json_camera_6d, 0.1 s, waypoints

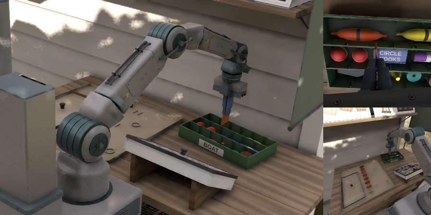R 232 14 1907, -8 91 40, 80 30 -52, 2. Base. Camera 895, 7 -91 -41
{"arm": {"position": [0.232, 0.014, 1.907], "rotation": [0.590, -0.280, 0.757, 0.803, 0.300, -0.515], "gripper": 0.002}, "base": [0.000, 0.000, 0.000]}

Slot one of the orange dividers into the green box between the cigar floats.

{"arm": {"position": [0.262, 0.021, 1.913], "rotation": [0.657, -0.261, 0.707, 0.751, 0.318, -0.579], "gripper": 0.000}, "base": [0.000, 0.000, 0.000]}
